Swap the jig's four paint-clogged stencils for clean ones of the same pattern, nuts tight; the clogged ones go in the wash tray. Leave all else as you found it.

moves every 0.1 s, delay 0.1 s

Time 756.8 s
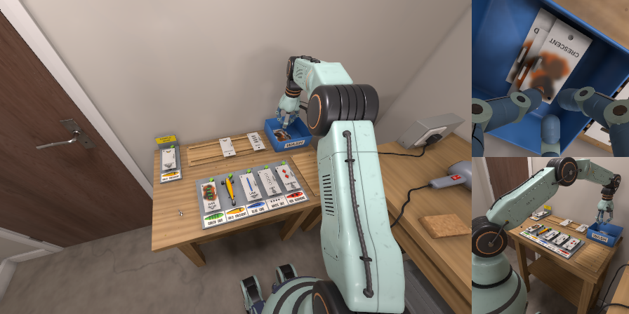C549 R555628413502600501403502475018t500482646i514508647m485508646e552553327 E484550

R442499488499499501500
R442500489
R441501489
R440500489
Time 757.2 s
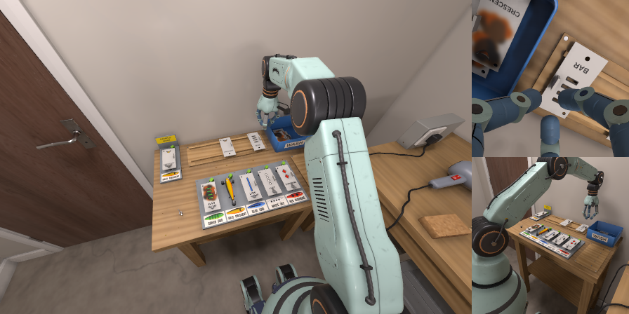C549 R530627408501600500403501474018t500482646i514508647m485508646e541548323 E484550

R440500488500499501500
R442501488
R447506489
R454513491
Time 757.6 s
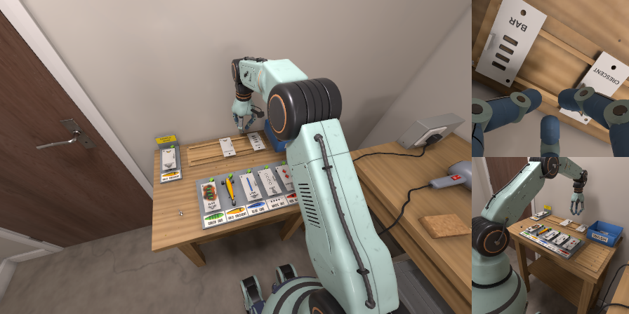C549 R505628402501600500404501473018t500482646i514508647m485508646e530548321 E484550

R470521494
R486526497500500501500
R496522499
R499515500
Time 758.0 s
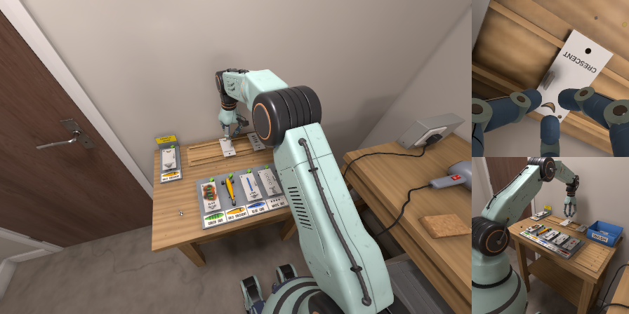C549 R494637400501600500404501473018t500482646i514508647m485508646e523552321 E484550

R500508500
hold
hold
hold
hold
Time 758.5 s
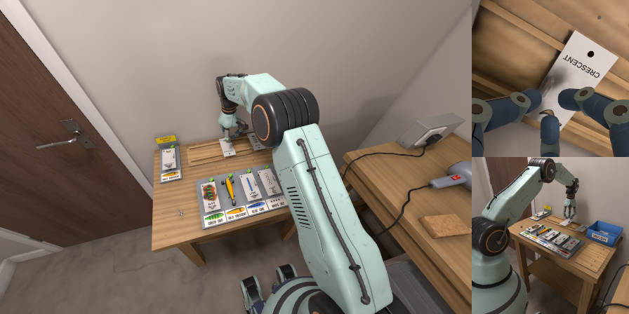C549 R493640400500600500404500473018t500482646i514508647m485508646e523553322 E484550

R500505500
R500511499
R500515499
R500515500
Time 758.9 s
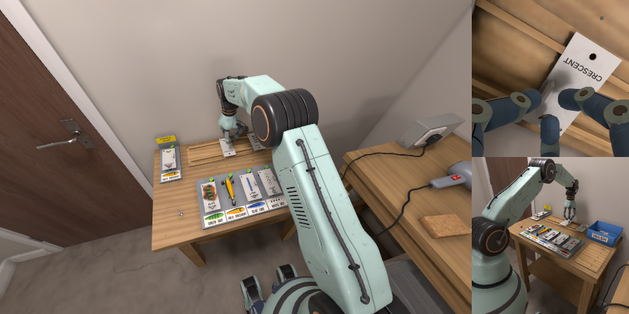C549 R493643400500600500404500473018t500482646i514508647m485508646e523554322 E484550

R501513500
R501510500
R500505500
hold
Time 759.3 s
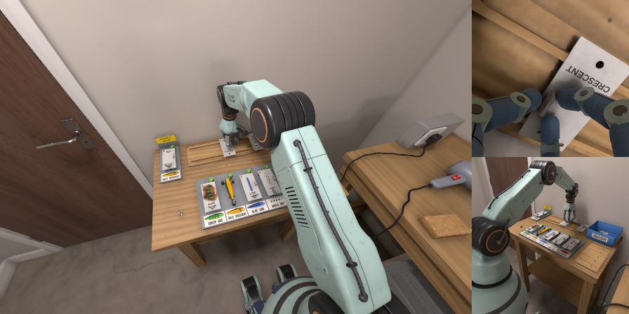C549 R494648400500600500404500473018t500482646i514508647m485508646e523556324 E484550

hold
Rt500505500i495497500m504498500
hold
Rt500505500m504498500
Rt500505500i495497500m504498500
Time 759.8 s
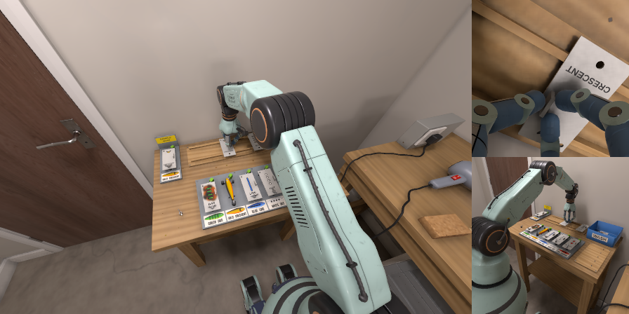C549 R494648400500600500404500473011t500487647i511506647m487507647e523556324 E484550

Rt500505500i495497500m504498500
Rt500499500i499499500m504498500
Rt500503498i496497497m503498498
Rt500508495i490493493m508494494
